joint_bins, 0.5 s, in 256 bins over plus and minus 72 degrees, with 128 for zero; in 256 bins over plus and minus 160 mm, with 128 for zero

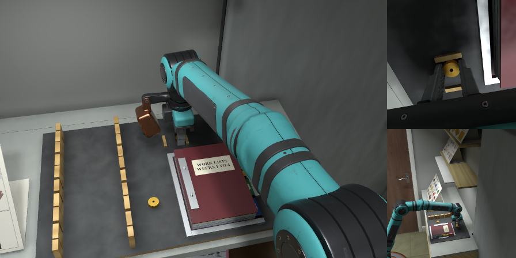R joints 34 20 88 0 71 -83, 711 -441 824, 0 0 -100, -75 66 0, 24. Base. Camera 294 137 1572, 38 -59 -71, -81 -58 5

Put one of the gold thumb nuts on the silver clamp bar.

128 125 120 128 139 120 32 128 128 128
